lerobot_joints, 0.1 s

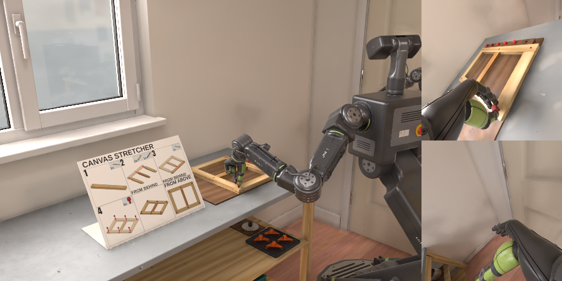R joints 10 61 32 124 78 -89 81, 418 -353 289, 35 71 -61, 80 -57 -20, 96, tips 15 -12 123, 21 106 124, 4 106 125, -13 107 122, -28 104 102. L joints -34 48 54 109 78 -77 -29, 295 527 53, 0 0 -100, -97 23 0, 7, tips 15 -35 124, 24 -57 125, 6 -57 125, -10 -43 56, -22 -42 50. Torso joints 295. Base. Camera -1043 1278 712, 86 -41 -30, -43 -90 -2
{"right_j1.pos": 10.3, "right_j2.pos": 60.9, "right_j3.pos": 32.2, "right_j4.pos": 124.1, "right_j5.pos": 77.8, "right_j6.pos": -88.7, "right_j7.pos": 80.9, "right_grip.pos": 100, "right_thumb_x.pos": 14.9, "right_thumb_y.pos": -12.0, "right_thumb_z.pos": 123.1, "right_index_x.pos": 21.1, "right_index_y.pos": 105.6, "right_index_z.pos": 124.2, "right_middle_x.pos": 3.9, "right_middle_y.pos": 106.3, "right_middle_z.pos": 125.3, "right_ring_x.pos": -12.6, "right_ring_y.pos": 106.7, "right_ring_z.pos": 121.6, "right_little_x.pos": -28.2, "right_little_y.pos": 104.4, "right_little_z.pos": 102.2, "left_j1.pos": -34.2, "left_j2.pos": 47.6, "left_j3.pos": 54.3, "left_j4.pos": 108.7, "left_j5.pos": 77.8, "left_j6.pos": -77.4, "left_j7.pos": -29.5, "left_grip.pos": 8, "left_thumb_x.pos": 14.7, "left_thumb_y.pos": -34.9, "left_thumb_z.pos": 123.9, "left_index_x.pos": 24.4, "left_index_y.pos": -56.9, "left_index_z.pos": 125.1, "left_middle_x.pos": 5.9, "left_middle_y.pos": -57.5, "left_middle_z.pos": 124.7, "left_ring_x.pos": -9.8, "left_ring_y.pos": -43.0, "left_ring_z.pos": 55.5, "left_little_x.pos": -21.9, "left_little_y.pos": -41.7, "left_little_z.pos": 50.4, "t1.pos": 294.6, "forward.pos": 0.0, "left.pos": 0.0, "turn_left.pos": 0.0}

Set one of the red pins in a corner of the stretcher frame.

{"right_j1.pos": 10.4, "right_j2.pos": 60.9, "right_j3.pos": 32.1, "right_j4.pos": 124.1, "right_j5.pos": 77.8, "right_j6.pos": -88.7, "right_j7.pos": 81.0, "right_grip.pos": 100, "right_thumb_x.pos": 14.9, "right_thumb_y.pos": -12.0, "right_thumb_z.pos": 123.1, "right_index_x.pos": 21.1, "right_index_y.pos": 105.6, "right_index_z.pos": 124.3, "right_middle_x.pos": 3.9, "right_middle_y.pos": 106.3, "right_middle_z.pos": 125.3, "right_ring_x.pos": -12.6, "right_ring_y.pos": 106.7, "right_ring_z.pos": 121.6, "right_little_x.pos": -28.2, "right_little_y.pos": 104.3, "right_little_z.pos": 102.2, "left_j1.pos": -34.2, "left_j2.pos": 47.5, "left_j3.pos": 54.1, "left_j4.pos": 108.6, "left_j5.pos": 77.7, "left_j6.pos": -77.3, "left_j7.pos": -29.5, "left_grip.pos": 0, "left_thumb_x.pos": 16.7, "left_thumb_y.pos": -48.0, "left_thumb_z.pos": 119.6, "left_index_x.pos": 22.8, "left_index_y.pos": -49.9, "left_index_z.pos": 122.7, "left_middle_x.pos": 6.3, "left_middle_y.pos": -51.6, "left_middle_z.pos": 121.8, "left_ring_x.pos": -9.9, "left_ring_y.pos": -43.2, "left_ring_z.pos": 55.2, "left_little_x.pos": -21.5, "left_little_y.pos": -41.7, "left_little_z.pos": 50.5, "t1.pos": 294.6, "forward.pos": -0.1, "left.pos": -0.1, "turn_left.pos": 0.0}
